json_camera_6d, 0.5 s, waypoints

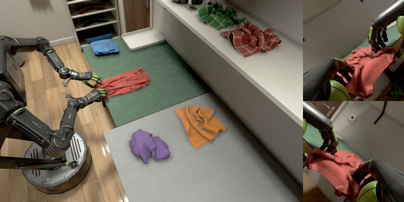R -333 -26 1343, 38 21 90, 54 -84 -3, 38, tips 15 22 124, 21 75 125, 4 76 126, -13 68 122, -28 67 109. L -389 -111 1420, 56 53 63, -83 37 42, 53, tips 15 -19 125, 21 -92 125, 3 -82 126, -13 -73 122, -28 -90 109. Base. Camera 1803, 0 -65 -76
{"right": {"position": [-0.333, -0.026, 1.343], "rotation": [-0.751, -0.502, 0.429, 0.543, -0.839, -0.031], "gripper": 0.038, "thumb": [0.015, 0.022, 0.124], "index": [0.021, 0.075, 0.125], "middle": [0.004, 0.076, 0.126], "ring": [-0.013, 0.068, 0.122], "little": [-0.028, 0.067, 0.109]}, "left": {"position": [-0.389, -0.111, 1.420], "rotation": [0.013, 0.758, -0.652, -0.828, 0.374, 0.418], "gripper": 0.053, "thumb": [0.015, -0.019, 0.125], "index": [0.021, -0.092, 0.125], "middle": [0.003, -0.082, 0.126], "ring": [-0.013, -0.073, 0.122], "little": [-0.028, -0.090, 0.109]}, "base": [0.000, 0.000, 0.000]}

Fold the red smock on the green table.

{"right": {"position": [-0.334, -0.028, 1.341], "rotation": [-0.752, -0.502, 0.427, 0.544, -0.839, -0.029], "gripper": 0.021, "thumb": [0.015, 0.031, 0.125], "index": [0.021, 0.066, 0.126], "middle": [0.004, 0.066, 0.126], "ring": [-0.012, 0.058, 0.122], "little": [-0.028, 0.057, 0.109]}, "left": {"position": [-0.389, -0.111, 1.417], "rotation": [0.013, 0.757, -0.653, -0.829, 0.373, 0.416], "gripper": 0.043, "thumb": [0.015, -0.024, 0.125], "index": [0.021, -0.091, 0.125], "middle": [0.004, -0.073, 0.125], "ring": [-0.012, -0.063, 0.122], "little": [-0.027, -0.090, 0.109]}, "base": [0.001, 0.000, 0.000]}
